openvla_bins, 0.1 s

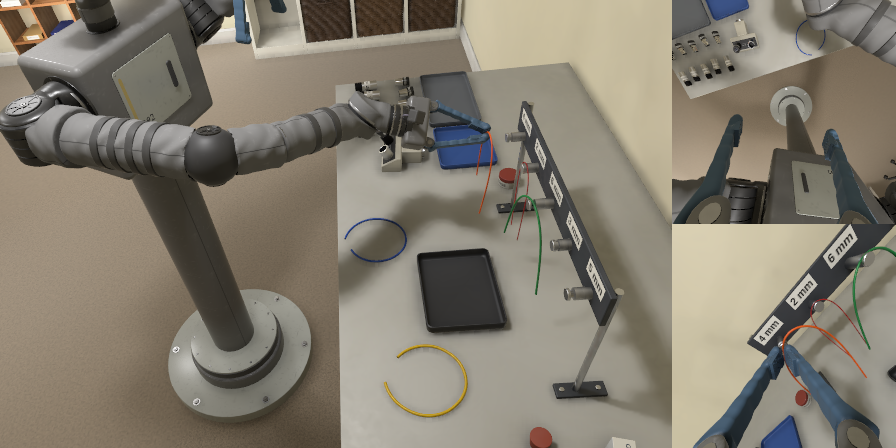R 300 -185 1093, 99 14 5, -13 99 -10, 2. L -152 -413 1090, 10 69 71, -44 68 -59, 124. Camera 1752, -11 -69 -71

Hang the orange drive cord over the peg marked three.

128 137 113 128 128 128 0 128 128 128 128 128 128 255
